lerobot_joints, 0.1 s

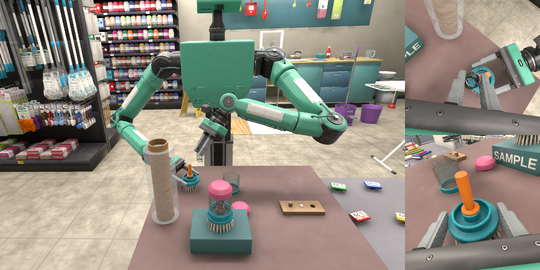R joints -8 45 -34 118 -89 23 -64, 410 -102 36, 42 86 -29, 89 -45 -1, 75. L joints 57 26 -80 130 -142 75 42, 425 -58 172, 35 -52 -78, -82 -57 0, 22. Torso joints 875. Camera 1229 32 573, -92 -9 -38, -9 100 -3
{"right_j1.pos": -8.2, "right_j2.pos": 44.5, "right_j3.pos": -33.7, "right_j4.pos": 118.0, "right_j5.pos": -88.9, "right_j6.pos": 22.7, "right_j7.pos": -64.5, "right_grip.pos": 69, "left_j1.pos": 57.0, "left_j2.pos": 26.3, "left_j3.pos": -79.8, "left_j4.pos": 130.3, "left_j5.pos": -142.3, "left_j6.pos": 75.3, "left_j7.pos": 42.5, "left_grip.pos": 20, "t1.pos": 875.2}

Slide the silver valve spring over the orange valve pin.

{"right_j1.pos": -8.2, "right_j2.pos": 44.5, "right_j3.pos": -33.7, "right_j4.pos": 118.0, "right_j5.pos": -89.0, "right_j6.pos": 22.7, "right_j7.pos": -64.6, "right_grip.pos": 64, "left_j1.pos": 57.4, "left_j2.pos": 21.8, "left_j3.pos": -81.0, "left_j4.pos": 127.7, "left_j5.pos": -141.3, "left_j6.pos": 74.5, "left_j7.pos": 39.8, "left_grip.pos": 18, "t1.pos": 875.0}
